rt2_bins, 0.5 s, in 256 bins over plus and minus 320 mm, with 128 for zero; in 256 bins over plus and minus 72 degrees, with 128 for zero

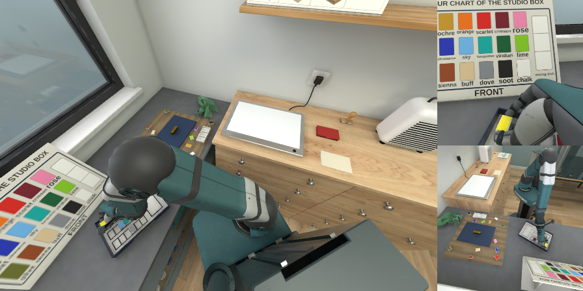R 269 548 38, -27 62 -74, 92 40 0, 15, tips 15 25 124, 15 66 125, 7 44 67. Base. Camera 8 146 710, 54 -22 -81, -37 -93 0

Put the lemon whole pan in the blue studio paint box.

0 128 128 124 128 128 128 254 128 128 128 128 128 128 128 128 128 128 128 128
